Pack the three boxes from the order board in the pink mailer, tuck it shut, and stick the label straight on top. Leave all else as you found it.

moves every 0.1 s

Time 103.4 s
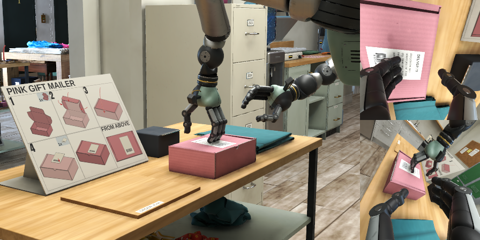C510 R560571692419525447447430547049t500466645i523533647m500532647r477532646e682507726 L516585666489599508419487557079t500549645i523452646m500452646r477454646e515473597

L504498496i500500501r500497500
L508496492
L512498490
L512503490r500500501
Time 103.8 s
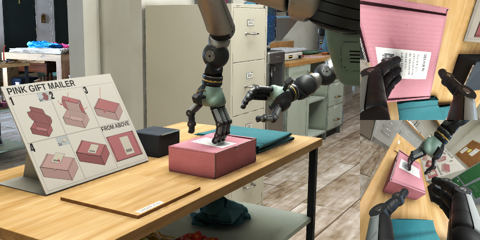C510 R560571692419525447446430548049t500466645i523533647m500532647r477532646e683507726 L519584663488599508419486557080t500549645i523452647m500452646r477451646e514472596

L505507495r500501500e501503503
L501508498i500499500r500501500e502503504
hold
L501504498i500497500
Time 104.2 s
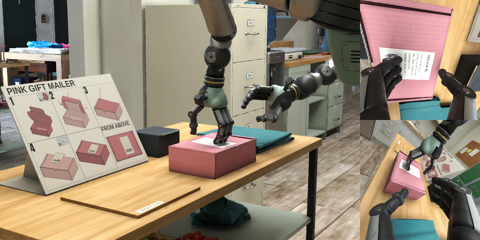C510 R560571692419525447446430548049t500466645i523533647m500532647r477532646e682507726 L520585663489599508419487557079t500549645i523455646m500453646r477453646e514472596

L504498496i500496500
L508497492i500495500
L511498490i500497500r500499500
L510502491i500500501
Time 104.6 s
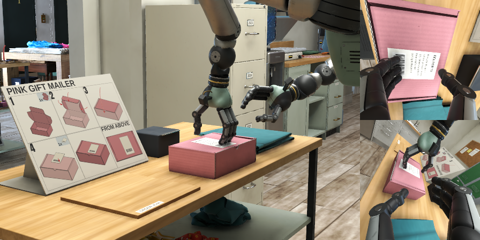C510 R560571692419525447446430548049t500466645i523533647m500532647r477532646e683507726 L524584660488599508419486557080t500549645i523451647m500452646r477452647e514471595

L506507495i500501500
L501508498i500501500
hold
hold
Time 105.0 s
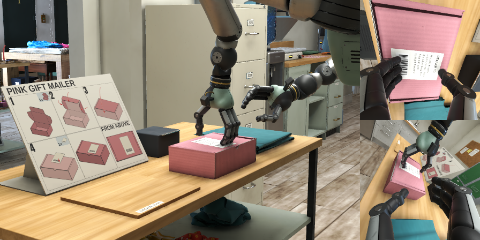C510 R560571692419525447447430547049t500466645i523533647m500532647r477532646e682507726 L525585659489599508419487557078t500549645i523453646m500453646r477453646e514471595

hold
Li500499501m500498501
Lr500498501
hold
L500503498
L500497497
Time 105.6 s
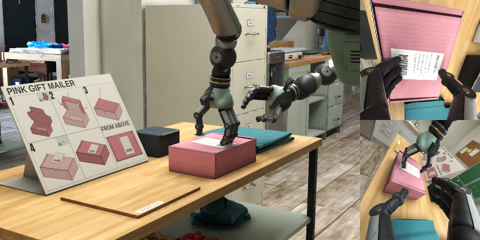C510 R560571692419525447446430548049t500466645i523533647m500532647r477532646e682507726 L525585659490599507419487557079t500549645i523452646m500453647r477453647e514471595

L497488493m500497501
L492478486m500499500
L486474477m500501500r500500499
L479475468e489480466
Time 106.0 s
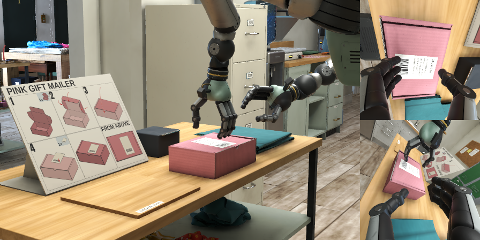C510 R560571692419525447447430548049t500466645i523533647m500532647r477532646e683507726 L521577654488599508419486557081t500549645i523451647m500451647r477451647e511465587

L474476463e489480460
L472475460e490482455
L472476460e493485455
L473476461
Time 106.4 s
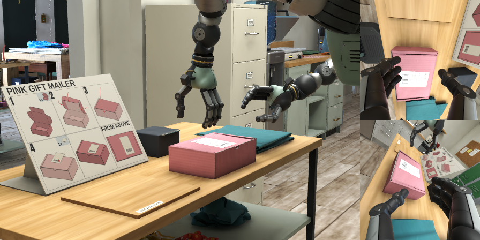C510 R560571692419525447446430548049t500466645i523533647m500532647r477532646e682507726 L509567637488599509419485557080t500549645i523451647m500452647r477452646e507457567

L477480465
L481484472
L487489481
L495495491
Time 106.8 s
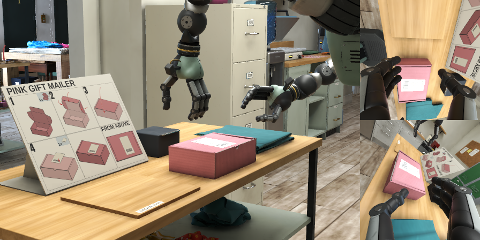C510 R560571692419525447446430548049t500466645i523533647m500532647r477532646e683507726 L500559625489599509419485557080t500549645i523451647m500452647r477452646e506454552

hold
hold
hold
hold
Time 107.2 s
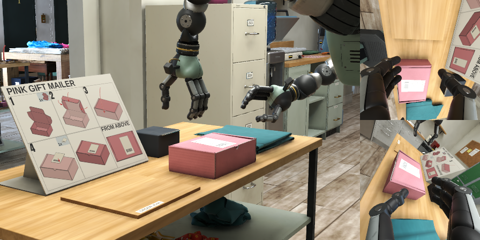C510 R560571692419525447446430548049t500466645i523533647m500532647r477532646e682507726 L500559625488599509419486557080t500549645i523451647m500452647r477452646e506454552

hold
hold
hold
hold
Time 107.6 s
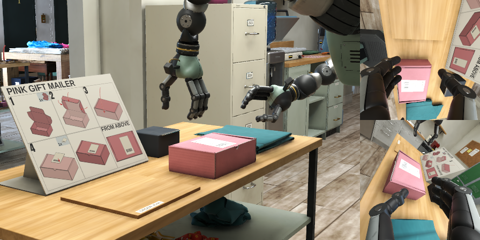C510 R560571692419525447446430548049t500466645i523533647m500532647r477532646e682507726 L500559625488599508419486557080t500549645i523451647m500452647r477452646e506454552

hold
hold
hold
hold
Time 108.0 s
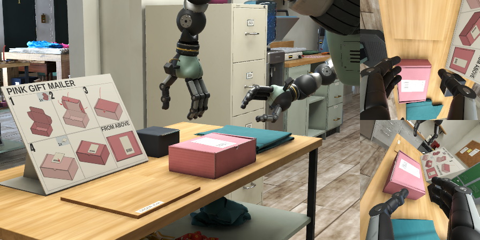C510 R560571692419525447446430548049t500466645i523533647m500532647r477532646e682507726 L500559625488599508419486557080t500549645i523451647m500452647r477452646e506454552

done
